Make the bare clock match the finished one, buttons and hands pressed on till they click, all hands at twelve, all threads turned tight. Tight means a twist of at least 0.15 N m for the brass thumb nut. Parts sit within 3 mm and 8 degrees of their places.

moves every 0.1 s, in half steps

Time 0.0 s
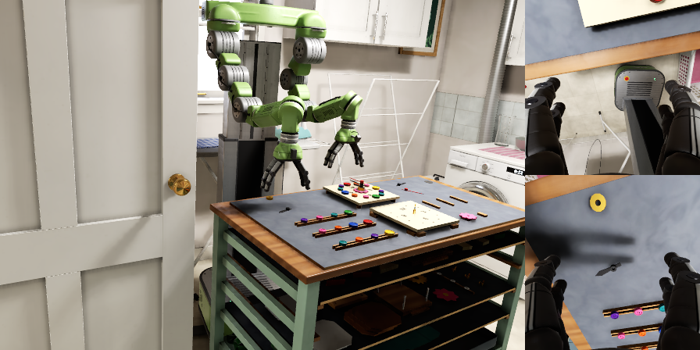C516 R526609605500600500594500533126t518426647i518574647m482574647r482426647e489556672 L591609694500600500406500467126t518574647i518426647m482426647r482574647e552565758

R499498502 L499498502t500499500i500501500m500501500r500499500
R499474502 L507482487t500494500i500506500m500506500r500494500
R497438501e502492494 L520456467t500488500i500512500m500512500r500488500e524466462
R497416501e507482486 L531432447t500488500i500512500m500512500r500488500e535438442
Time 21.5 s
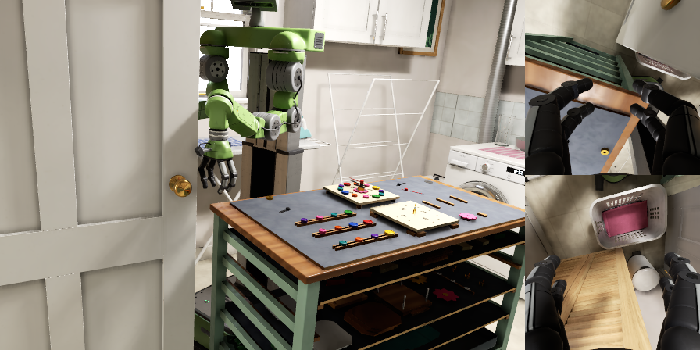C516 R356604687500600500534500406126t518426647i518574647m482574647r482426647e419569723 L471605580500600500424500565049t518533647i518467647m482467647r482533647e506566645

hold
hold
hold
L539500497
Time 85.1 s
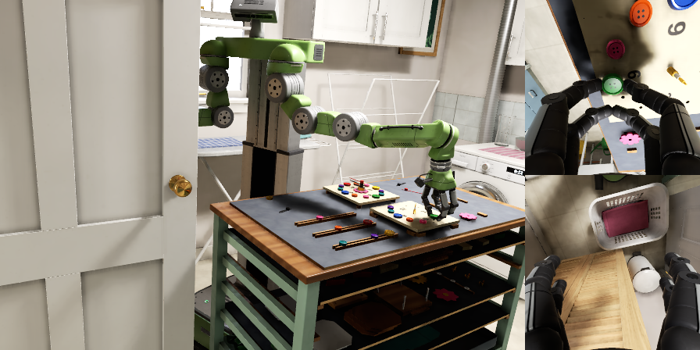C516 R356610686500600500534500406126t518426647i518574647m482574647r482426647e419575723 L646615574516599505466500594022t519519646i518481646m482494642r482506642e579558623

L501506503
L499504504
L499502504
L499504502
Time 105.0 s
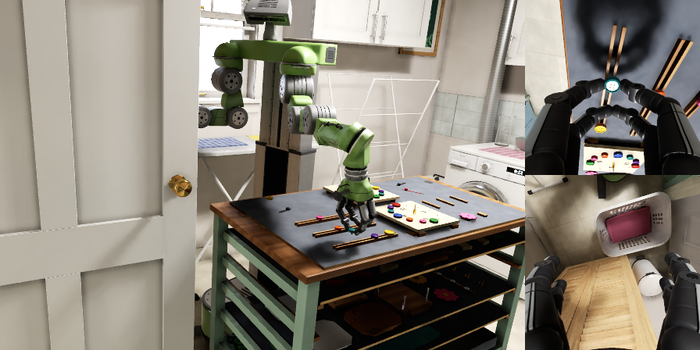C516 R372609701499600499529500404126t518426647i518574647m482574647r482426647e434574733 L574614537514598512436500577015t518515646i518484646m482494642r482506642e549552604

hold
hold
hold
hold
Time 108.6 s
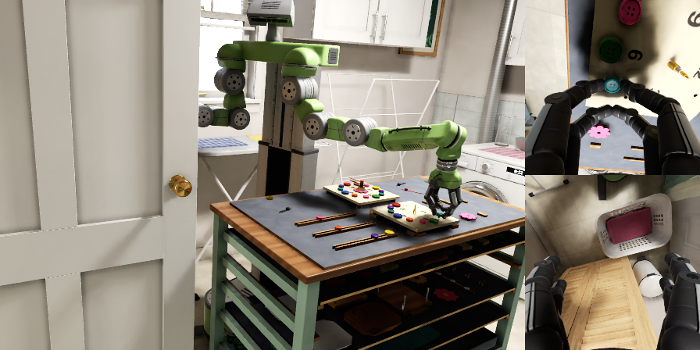C516 R371610701500600500529500404126t518426647i518574647m482574647r482426647e436574734 L651616583513598512433500574015t518515646i518484646m482494642r482506642e589563629

L499504502
L499504502
L501504504
hold
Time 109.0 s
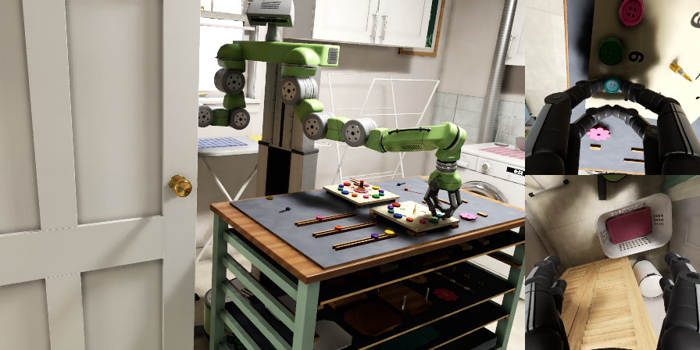C516 R371610701500600500529500404126t518426647i518574647m482574647r482426647e436574734 L651617583513598512433500574015t518515646i518484646m482494642r482506642e589564629

hold
L499500502
hold
Lt500491497i500515494m500505498r500495498
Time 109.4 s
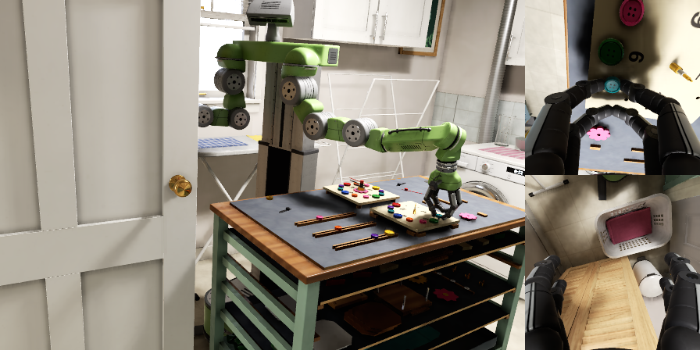C516 R371610701500600500529500404126t518426647i518574647m482574647r482426647e436574734 L651617583513598512433500574015t518515646i518484646m482494642r482506642e589564629

L499498504t500497499i500505498m500502499r500498499
Lt500501500i500499500m500499500r500501500
Lt500501500m500499500r500501500
L501496503t500502500i500498500m500498500r500502500
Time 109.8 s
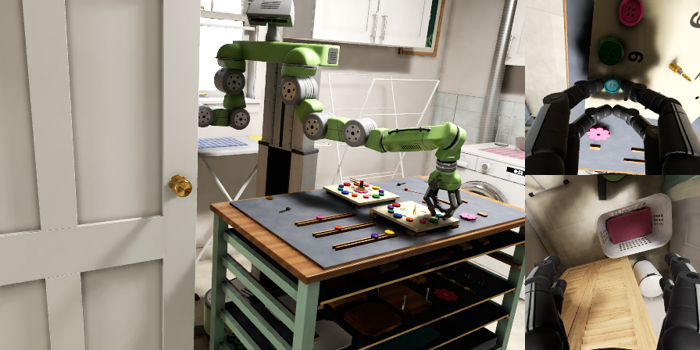C516 R371610701500600500529500404126t518426647i518574647m482574647r482426647e436574734 L651617583513598512433500574019t518517647i518482647m482492643r482507643e589564629

L501492503t500502500i500498500m500498500r500502500
L501486503t500503500i500497500m500497500r500503500
L502482505497500503500m500495501r500505501
L504480508494500504500i500499500m500492502r500508502
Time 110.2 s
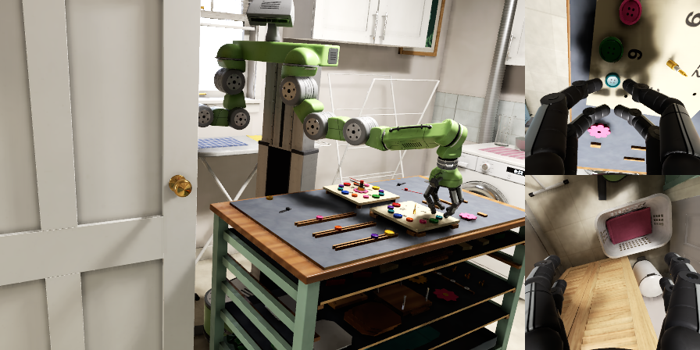C516 R371610701500600500529500404126t518426647i518574647m482574647r482426647e436574734 L652614583512599511433500574025t518520647i518479647m482489643r482511643e589563629

L506486508m500492503r500508503
Lm500493503r500507503
L499498502499500502500m500495502r500505502
L499498502
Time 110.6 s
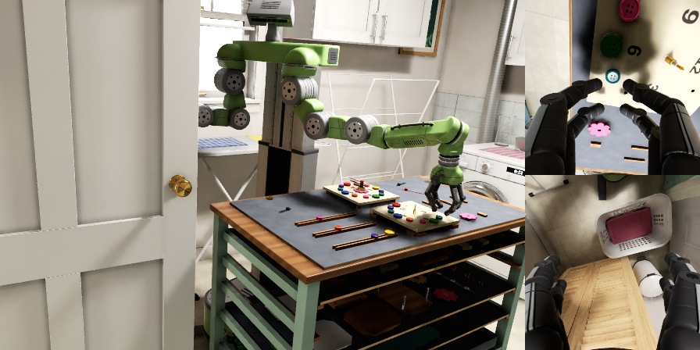C516 R371610701500600500529500404126t518426647i518574647m482574647r482426647e436574734 L652613583510599509433500574025t518520647i518479647m482481646r482519646e590561630

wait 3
Lr500501500
hold
hold
L501500504t500495500i500505500m500504500r500495500
Lr500495500
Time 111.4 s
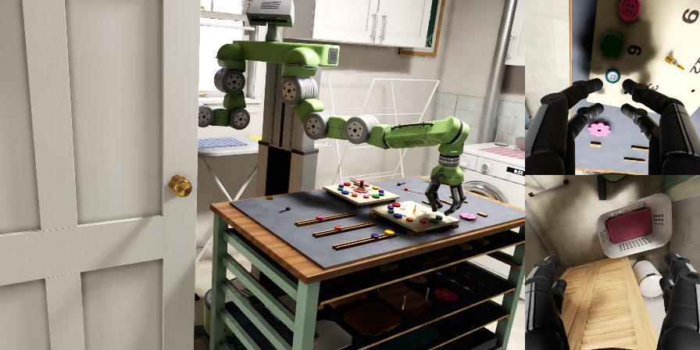C516 R371610701500600500529500404126t518426647i518574647m482574647r482426647e436574734 L652613583510599509433500574021t518518647i518481647m482481646r482519646e590561630

L499500504t500495500i500505500m500505500
L499500502t500495500i500505500m500505500r500495500
L499502502t500495500i500505500m500504500r500495500
Lt500495500i500505500m500505500
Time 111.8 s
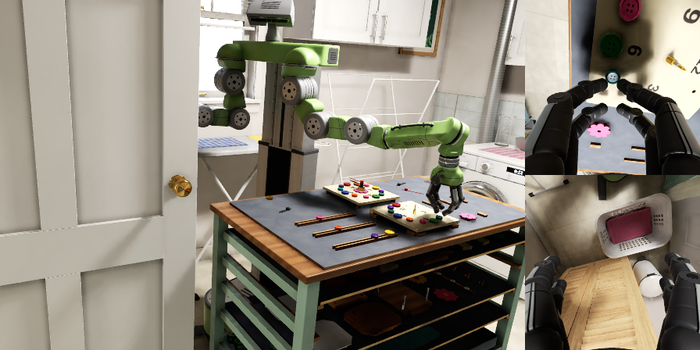C516 R371610701500600500529500404126t518426647i518574647m482574647r482426647e436574734 L652614583510599509433500574009t518512647i518487647m482487646r482513647e590562630

L499500504t500495500i500505500m500505500r500495500
L501504504t500495500i500505500m500505500r500495500
L501518504t500495500i500505500m500505500r500495500
L499530502t500496500i500505500m500505500r500495500
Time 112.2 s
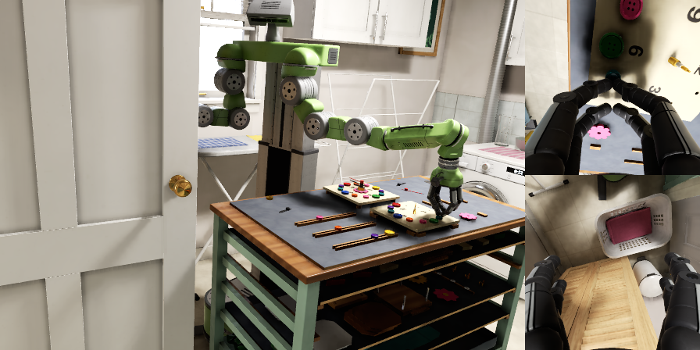C516 R371610701500600500529500404126t518426647i518574647m482574647r482426647e436574734 L652615583511599509433501574000t518506647i518493646m482492647r482508647e590562630

L499540504t500499499i500502499m500501499r500499499
L499548504t500494497i500509496m500508496r500492496
L499550504t500490496i500516493m500514493r500485493
Lt500487495i500520491m500518491r500482491
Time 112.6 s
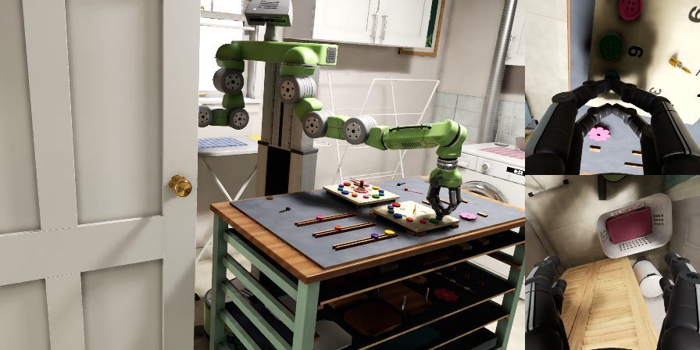C516 R370611702500600499529499404126t518426647i518574647m482574647r482426647e436574734 L652616584511599507433503574000t518504645i518493645m482494646r482505646e590563630

L500548500i500519492
hold
L500542500t500489495m500516492r500484492
L500516500t500498498i500509496m500507496r500493496
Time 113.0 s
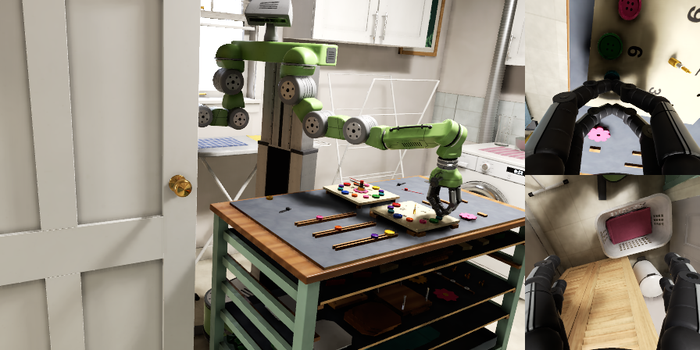C516 R371611702500600500529500404126t518426647i518574647m482574647r482426647e436574734 L652616584510599507433502574000t518504645i518493645m482495645r482505646e591563630

L497488497t500513501i500491500m500489500r500511500
L476468485505502498500t500524502i500479501m500478501r500523501
L449454469503506497500t500523502i500477502m500477502r500523502
L418468456501510498500m500483501r500517501
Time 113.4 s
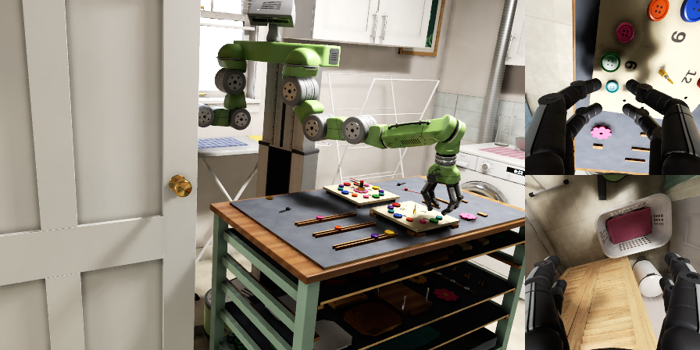C516 R372610701499600500529500404126t518426647i518574647m482574647r482426647e436574734 L646611578511599509435500576035t518527647i518475646m482475647r482525647e587561629

L401486444501512498500e448510473
L397502438503514499500m500497500e444516472
L397506438503516499500
L394508446503518499500
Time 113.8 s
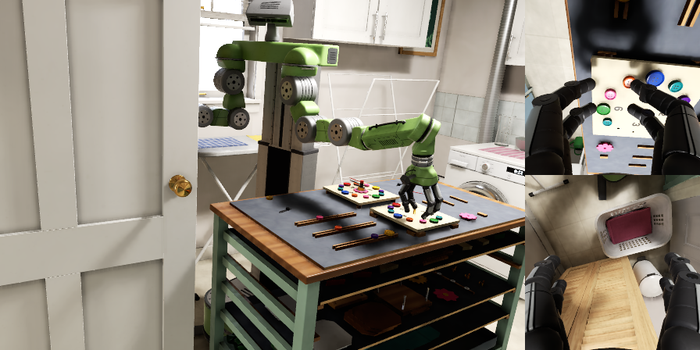C516 R371610701500600500529500404126t518426647i518574647m482574647r482426647e436574734 L624611566514599509444500583043t518530647i518471647m482471647r482529646e576563624

L391508455500518500500
L385504470500518500500
L381502482501516498500
L379504489503516499500
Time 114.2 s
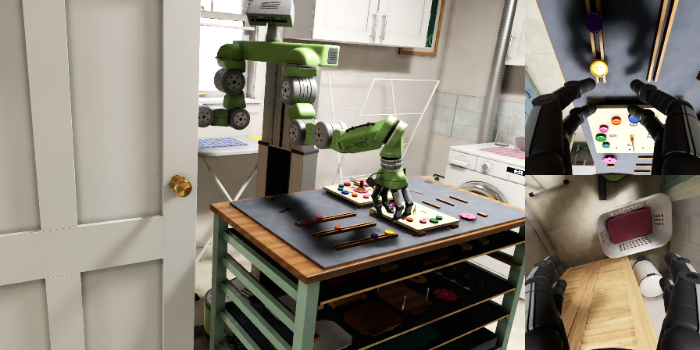C516 R371610701500600500529500404126t518426647i518574647m482574647r482426647e436574734 L600612559517598508454501589043t518530647i518471647m482470647r482529646e562567624

L379506494502516501500e438518514
L381508496502516501500e440520513
L384508498500514500500
L401510497500510500500
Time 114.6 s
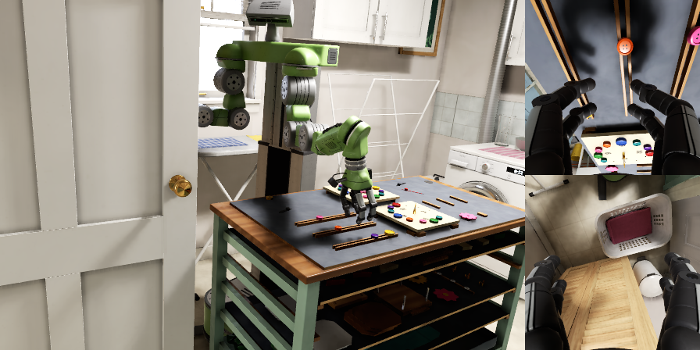C516 R371610701500600500529500404126t518426647i518574647m482574647r482426647e436574734 L576614558518598506464501593043t518530647i518471647m482470647r482529646e550571627

L424512499
L460508501502502501500
L487502502
hold
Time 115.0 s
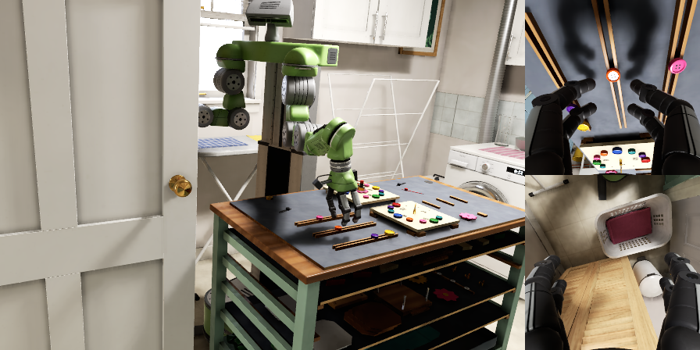C516 R371610701500600500529500404126t518426647i518574647m482574647r482426647e436574734 L568615557519598507466500594043t518530647i518471647m482470647r482529646e545571628

hold
hold
hold
L501516504t500494500i500506500m500506500r500495500
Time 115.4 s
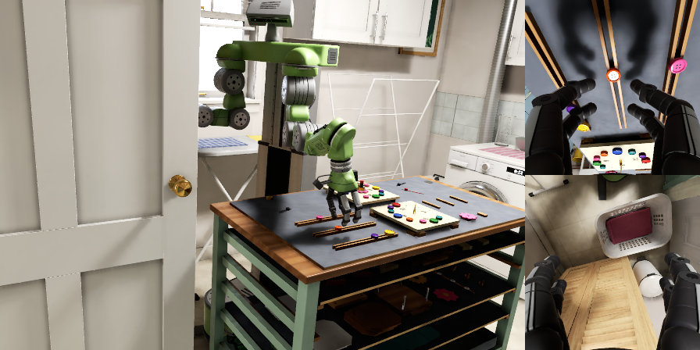C516 R371610701500600500529500404126t518426647i518574647m482574647r482426647e436574734 L568616557518598507466500594043t518530647i518471647m482470647r482529646e545571627

L502534505t500488500i500512500m500511500r500489500
L502534505t500487500i500512500m500512500r500488500
L501520503t500489500i500512500m500512500r500488500
Li500506500m500505500r500495500
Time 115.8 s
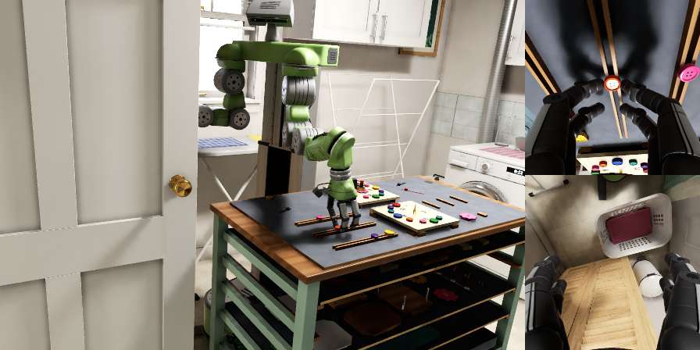C516 R371610701500600500529500404126t518426647i518574647m482574647r482426647e436574734 L568622557518598507466500594018t518516647i518482647m482483647r482517647e545575628

L499500504t500499500i500501500m500505500r500495500
Lt500495498i500507497m500505498r500495498
Lt500490495i500515494m500512495r500489495
Lt500486493i500520491m500516492r500484492
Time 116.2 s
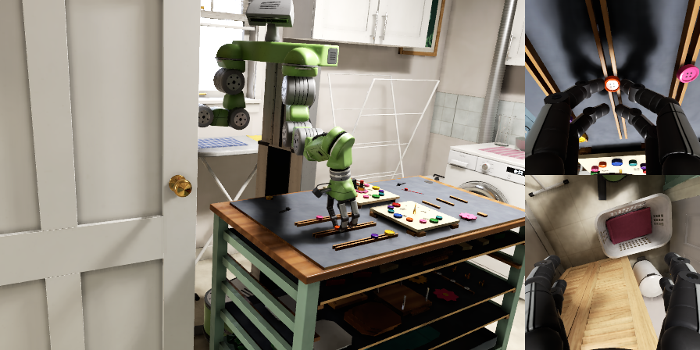C516 R371610701500600500529500404126t518426647i518574647m482574647r482426647e436574734 L568622558518598507466500594016t518515647i518483647m482491644r482509644e545575628

Lr500488494
Lt500487495i500521492r500492497
Lm500508497
Li500520492
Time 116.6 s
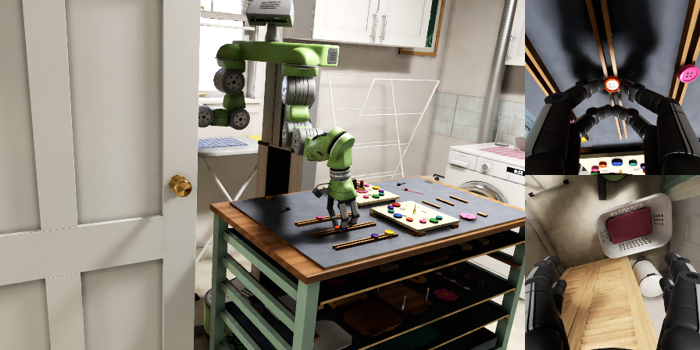C516 R371610701500600500529500404126t518426647i518574647m482574647r482426647e436574734 L568622558518598507466500594015t518515646i518484647m482494643r482506643e545575628

hold
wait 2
L501494503
L501490503
L499484502
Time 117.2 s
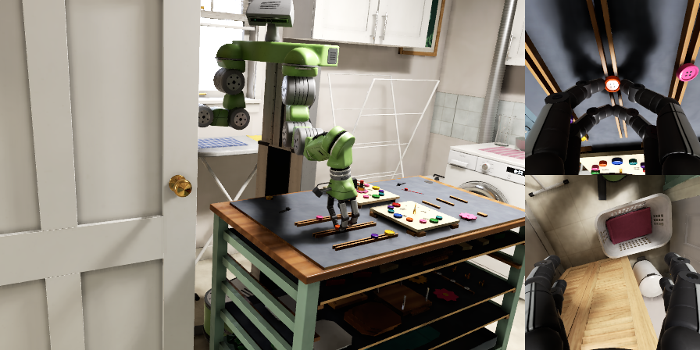C516 R371610701500600500529500404126t518426647i518574647m482574647r482426647e436574734 L568621558518598507466500594015t518515647i518484647m482495643r482506643e545574628

L499480502
L499474502
L504470506
L527468524
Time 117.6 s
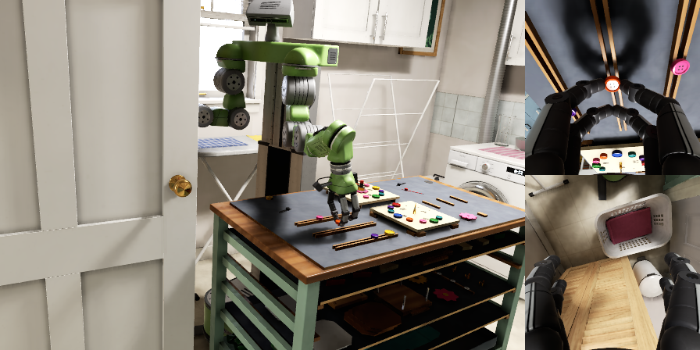C516 R371610701500600500529500404126t518426647i518574647m482574647r482426647e436574734 L568616558518598506466500594015t518515647i518484647m482495643r482506643e545571628

L554476546
L581486566
L597492579
L606494584500500500500
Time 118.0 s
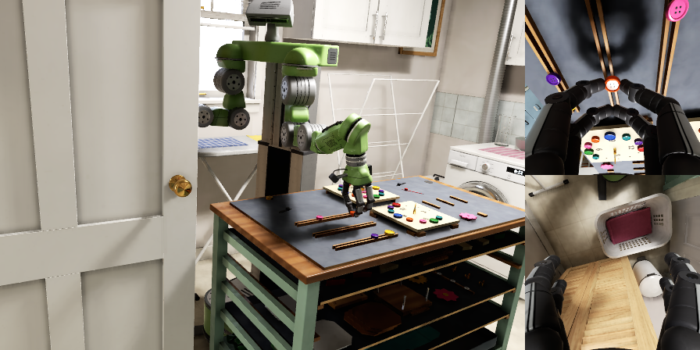C516 R371610701500600500529500404126t518426647i518574647m482574647r482426647e436574734 L583613570518598506466500594015t518515647i518484647m482495643r482506643e550573637

L606494584
L604494583
L604496583
L604496583
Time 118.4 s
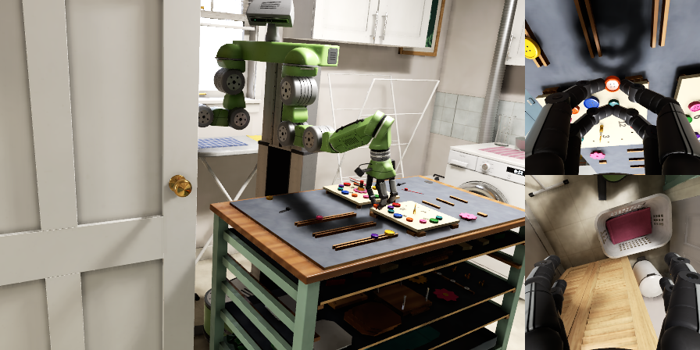C516 R371610701500600500529500404126t518426647i518574647m482574647r482426647e436574734 L605612586518598506466501594015t518515647i518484647m482495643r482506643e557575646

L606496584
L606496586
L601498582
L582504567
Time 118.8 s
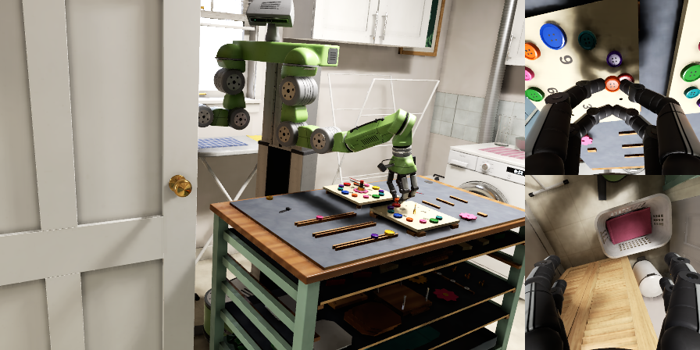C516 R371610701500600500529500404126t518426647i518574647m482574647r482426647e436574734 L627612604517598506466500594015t518515647i518484647m482495643r482506643e565577651

L561510549
L533506526
hold
hold
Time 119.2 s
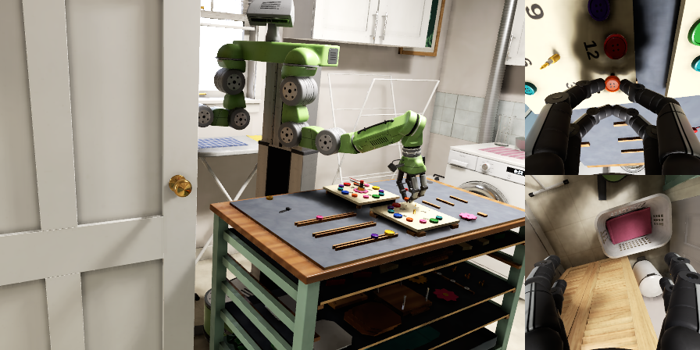C516 R371610701500600500529500404126t518426647i518574647m482574647r482426647e436574734 L635613610518598506466500594015t518515647i518484647m482495643r482506643e569578653

hold
L499504502
L501510503
L501512503
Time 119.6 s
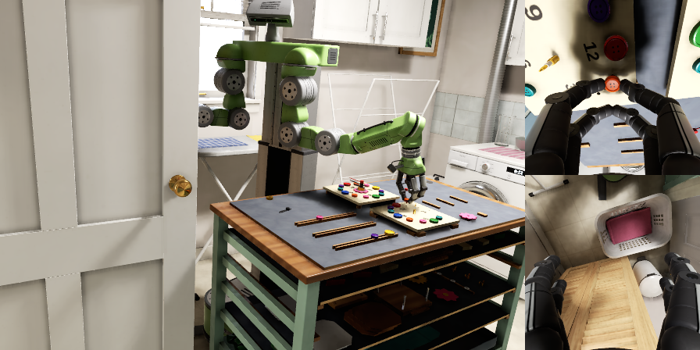C516 R371610701500600500529500404126t518426647i518574647m482574647r482426647e436574734 L635614610518598506466500594015t518515647i518484647m482495643r482506643e569579653

L501510503
L499508504
L499504504
L499504502
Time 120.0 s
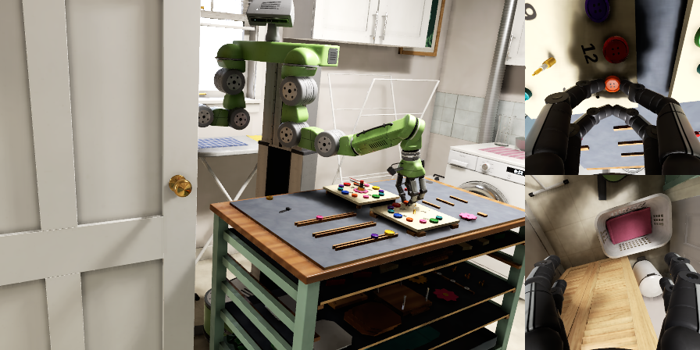C516 R371610701500600500529500404126t518426647i518574647m482574647r482426647e436574734 L635616610518598506466500594015t518515647i518484647m482495643r482506643e569580653

L499504502
L499504502
hold
hold
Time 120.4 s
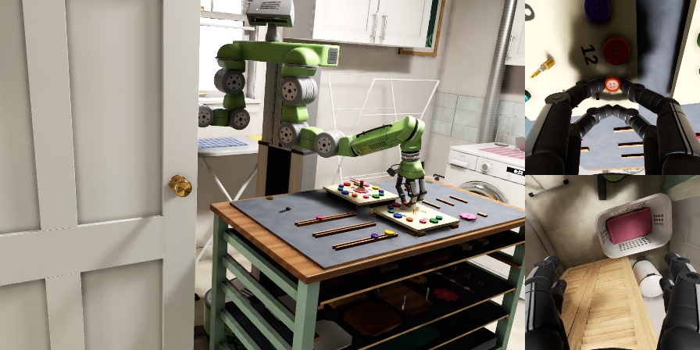C516 R371610701500600500529500404126t518426647i518574647m482574647r482426647e436574734 L635617610518598506466500594015t518515647i518484647m482495643r482506643e568580653

hold
Lt500493497i500510496m500504498r500496498
L501498503t500501500i500501500m500501500r500499500
Li500499500m500499500r500501500
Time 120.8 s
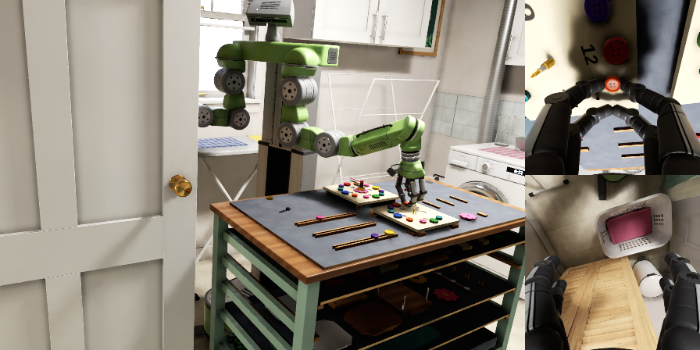C516 R371610701500600500529500404126t518426647i518574647m482574647r482426647e436574734 L635617610518598506466500594017t518517647i518483647m482494643r482507643e569580653

L501496503t500501500i500498500m500498500r500502500
L499492504t500501500i500498500m500498500r500502500
L501486503499500502500t500502500i500497500m500497500r500503500
L503482503498500506500t500504500i500497500m500496500r500504500
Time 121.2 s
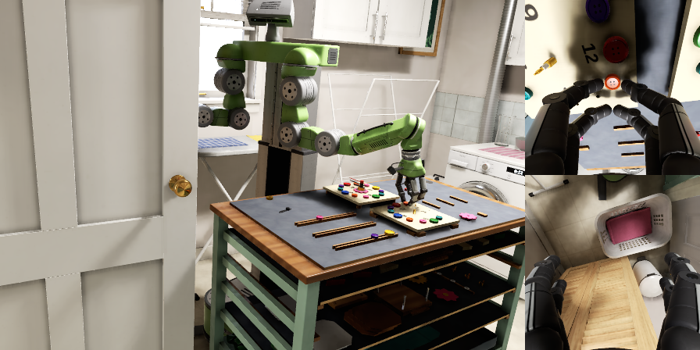C516 R371610701500600500529500404126t518426647i518574647m482574647r482426647e436574734 L635615610517598506466500594022t518518647i518481647m482491643r482510643e569579653

L507482505497500509500t500503500i500498500m500493501r500506501
L505488504m500492502r500507502
L503494503m500492503r500507503
Lm500494502r500506502
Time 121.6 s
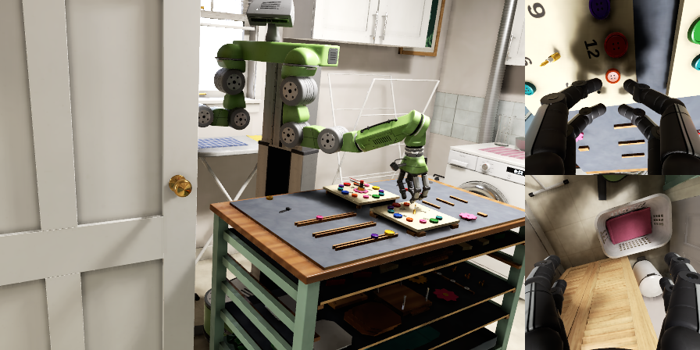C516 R371610701500600500529500404126t518426647i518574647m482574647r482426647e436574734 L636614610513599505466500594026t518521647i518479647m482483646r482517645e571576653

hold
Lt500496500i500504500m500501501r500499501
Lt500494500i500506500m500504501r500497501
L499500502t500494500
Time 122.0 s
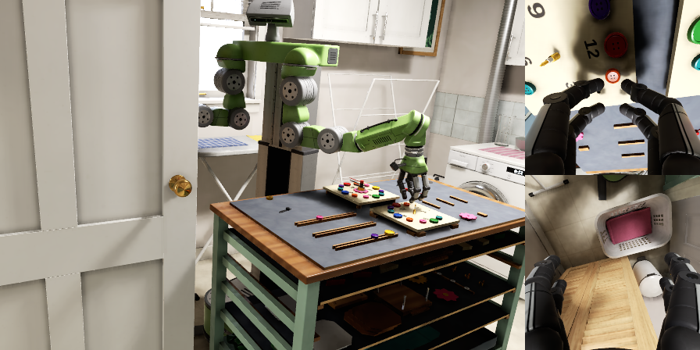C516 R371610701500600500529500404126t518426647i518574647m482574647r482426647e436574734 L636614610514599505466500594018t518517647i518483647m482483647r482517647e571576653

L501502503t500494500i500506500m500505500r500495500
L501502503t500494500i500506500m500506500r500495500
L501502503t500494500i500506500m500506500r500495500
Lt500494500i500506500m500506500r500495500
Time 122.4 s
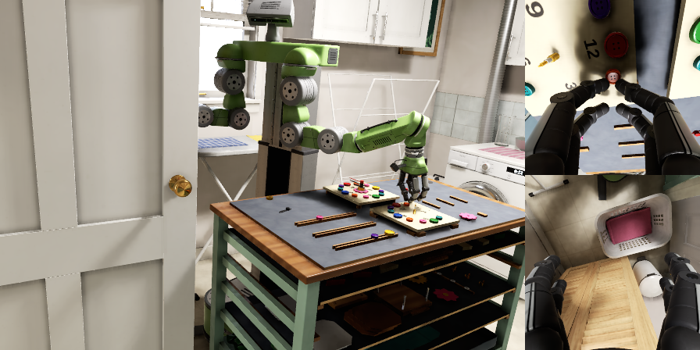C516 R371610701500600500529500404126t518426647i518574647m482574647r482426647e436574734 L636614610513599505466500594005t518510647i518489647m482489647r482512647e571577653

L499500504t500494500i500506500m500506500r500495500
L499504504i500506500m500506500r500494500
L499518502r500494500
L499532502t500496498i500505497m500504498r500496498
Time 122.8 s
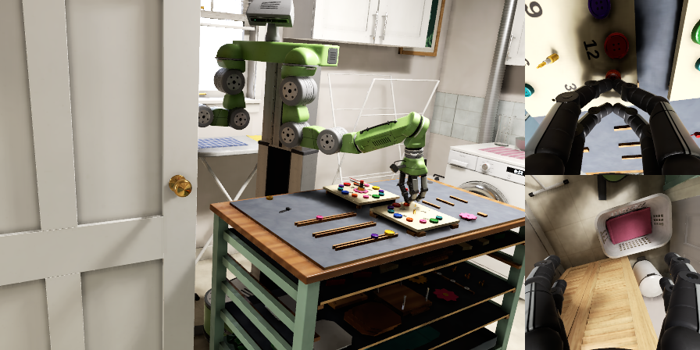C516 R371610701500600500529500404126t518426647i518574647m482574647r482426647e436574734 L636615610514599504466501594000t518507648i518493647m482494648r482507647e571577653

L499544504t500492497i500510496m500509496r500491496
L501554503501500503500t500487494i500518492m500517491r500485492
L502554501t501486493i500521490m500519489r500482490
Lm500519490
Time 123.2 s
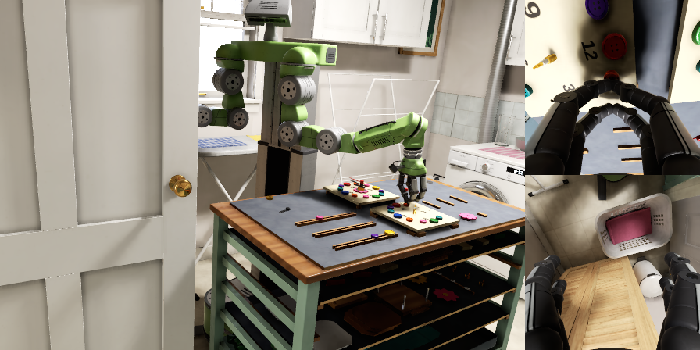C516 R370611702500600499529499404126t518426647i518574647m482574647r482426647e436574734 L636616611514599502466503594000t518504645i518493646m482496646r482506646e571578653

hold
Lt500487495m500518491
L501548498t500488495i500519492m500517491r500483492
L501526498t500497498i500509496m500507495r500493495
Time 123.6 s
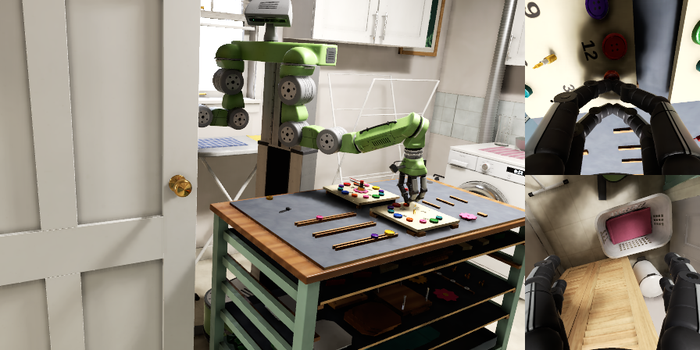C516 R371611702500600500529500404126t518426647i518574647m482574647r482426647e436574734 L636616611513599503466502594000t518504645i518494645m482496646r482506646e572578653

L499502497t500515502i500489501m500487500r500512500
L496474492505498498500t500527501i500475501m500473500r500525500
L490448486501494496500t500527501i500473501m500473501r500526501
L481438474499490496500t500518500i500480501r500519501
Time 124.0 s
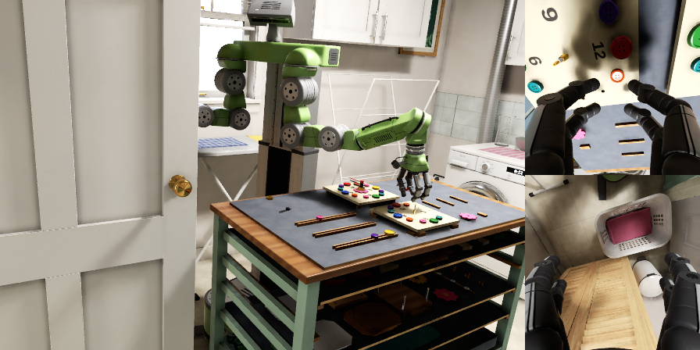C516 R372610701500600500529500404126t518426647i518574647m482574647r482426647e436574734 L635610608513599505463500593041t518530646i518472646m482473647r482528646e571574652

L471450462501488498500t500507500i500491500
L461474442501486498500
L457498423501486498500
L454514414501484498500e489494452
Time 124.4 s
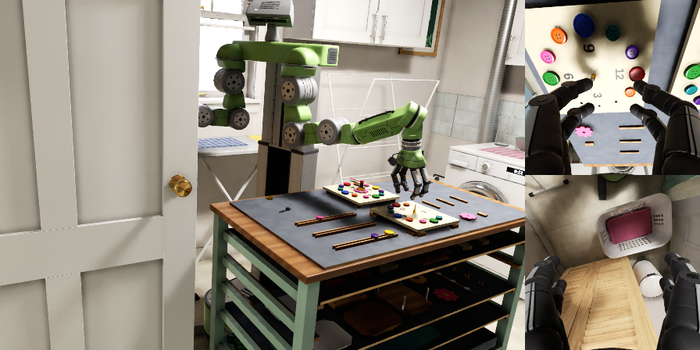C516 R371610701500600500529500404126t518426647i518574647m482574647r482426647e436574734 L627606595514599507454500589050t518534647i518467647m482467646r482533646e569567646

L454516414501482498500t500499500e490496450
L451518417501482498500
L450516419501482498500
L450516419499482497500
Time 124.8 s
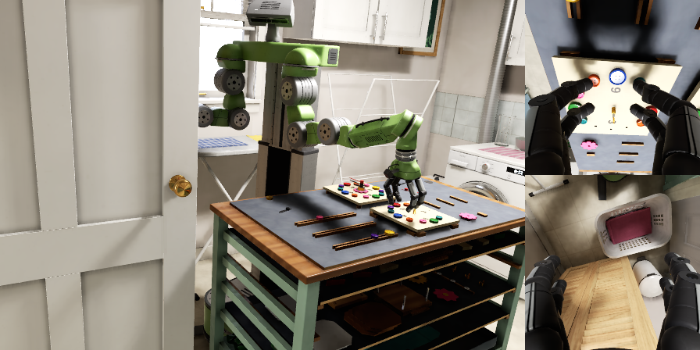C516 R371610701500600500529500404126t518426647i518574647m482574647r482426647e436574734 L617610577514598511443499582050t518533647i518467647m482467646r482533646e568565635

L452516420499484497500
L455518423499486497500
L458518426499488497500e492492444
L465518437498490499500e493502449
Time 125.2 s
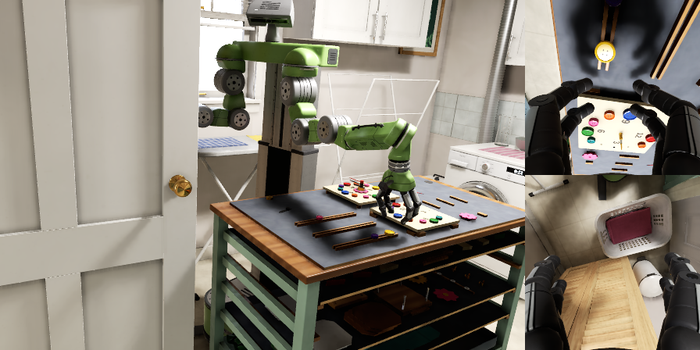C516 R371610701500600500529500404126t518426647i518574647m482574647r482426647e436574734 L607614560515598513435500576050t518533647i518467647m482467646r482533646e566561623

Re498502499 L470516451498494499500e495504460
L484508473498496499500
hold
L501500504
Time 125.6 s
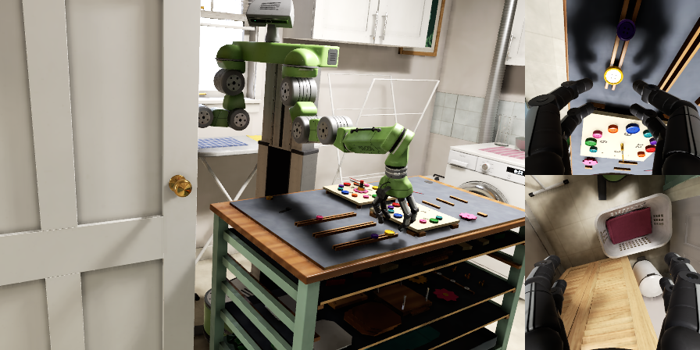C516 R371610701500600500529500404126t518426647i518574647m482574647r482426647e436574734 L605616555514598513432500574050t518533647i518467647m482467646r482533646e565561617

L501498504
L501502504t500497500i500503500m500503500r500497500
L501518504t500492500i500508500m500508500r500492500
L500532506t500488500i500512500m500512500r500488500
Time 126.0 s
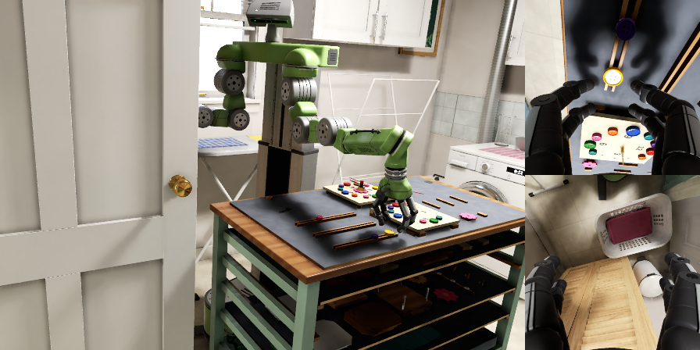C516 R371610701500600500529500404126t518426647i518574647m482574647r482426647e436574734 L605619555514598513432500574041t518528647i518471647m482471647r482529647e565563617

L501532504t500488500i500512500m500512500r500488500
L501520504t500499500i500502500m500502500r500498500
L501508504t500494499i500508498m500508498r500492498
Lt500499500i500501500m500504500r500496500
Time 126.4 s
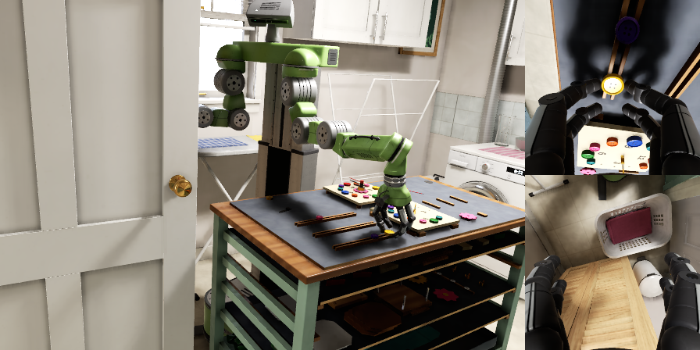C516 R371610701500600500529500404126t518426647i518574647m482574647r482426647e436574734 L605622555514598513432500574025t518520646i518479646m482480646r482520646e565565618

Lt500495499i500506499m500506499r500494499
Lt500492497i500512496m500509497r500491497
Lt500488495i500519493m500515494r500485494
hold
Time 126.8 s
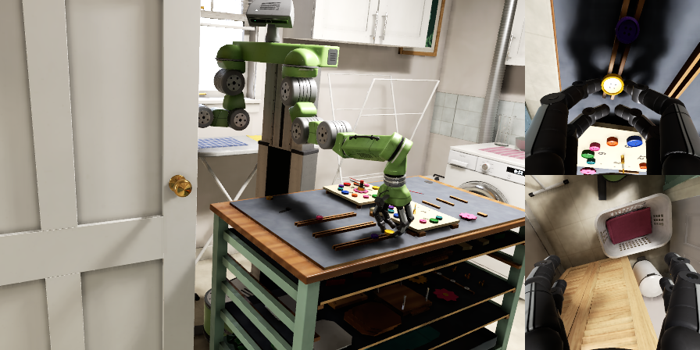C516 R371610701500600500529500404126t518426647i518574647m482574647r482426647e436574734 L605622555514598513433500574022t518519646i518481646m482492642r482508642e565565618

Lt500487495i500519493m500509496r500491496
Lm500505498r500495498
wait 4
L499494502
L499490502
L501484503
